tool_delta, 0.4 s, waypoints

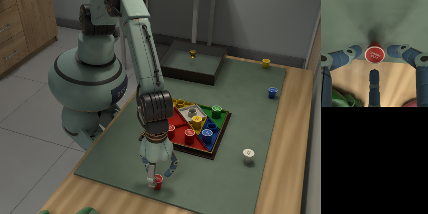R -11 791 741, 0 100 1, 70 1 -72, 46, tips 0 -31 147, 27 16 147, -27 15 147. Base. Camera 857, 0 59 81, 100 0 0

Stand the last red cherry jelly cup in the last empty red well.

R501499505500500500493t500506500i496497500m505497500
